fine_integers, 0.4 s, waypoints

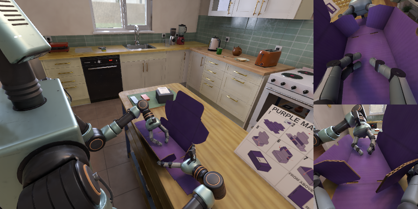R 492 -92 891, 8 96 -26, 100 -9 -1, 126, tips 0 -101 126, 12 102 129, -12 95 134. L 498 16 871, 2 -83 -55, -95 15 -26, 18, tips 0 17 145, 12 -18 147, -12 -17 147. Base. Camera 114 -441 1473, 50 69 -52, 82 -58 3
49177,-9157,89106,-14759,-13430,-11214,12610,0,-10130,12624,1152,10217,12861,-1152,9458,13372,49802,1627,87067,14201,-19032,10395,1770,0,1705,14459,1152,-1817,14681,-1151,-1733,14652,0,0,0

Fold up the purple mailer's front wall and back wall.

49735,-9062,89306,-14863,-13089,-10827,12610,0,-9785,12909,1151,9786,13219,-1151,9260,13472,49907,1747,85071,14396,-19135,10108,3366,0,3055,14856,1152,-1829,14676,-1152,-2138,14845,15,51,4
